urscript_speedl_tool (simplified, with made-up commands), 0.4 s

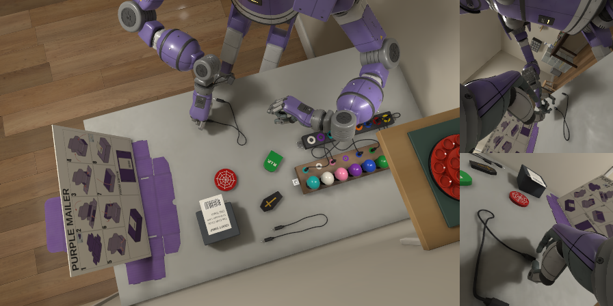R -82 1166 408, 0 100 0, -30 0 -95, 11, tips 18 28 107, 18 65 108, 7 44 74, -10 40 66. L 149 1018 367, -63 78 -5, 60 44 -67, 13, tips 15 -27 124, 15 -66 125, 7 -43 74, -10 -40 66. Base. Camera 1181, 1 97 23, 100 -1 0

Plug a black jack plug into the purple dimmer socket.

right: speedl(in_tool([0.004, -0.001, 0.044, 0.00, 0.00, 0.00]), a=5)
right: rq_move(226)
right: set_thumb([0.000, 0.000, 0.000])
right: set_index([0.000, 0.000, 0.000])
right: set_middle([0.000, 0.000, 0.000])
right: set_ring([0.000, 0.000, 0.000])
left: speedl(in_tool([0.000, 0.000, 0.000, 0.00, 0.00, 0.00]), a=5)
left: rq_move(221)
left: set_thumb([0.000, 0.000, 0.000])
left: set_index([0.000, 0.000, 0.000])
left: set_middle([0.000, 0.000, 0.000])
left: set_ring([0.000, 0.000, 0.000])
set_base([0.000, 0.000, 0.000])
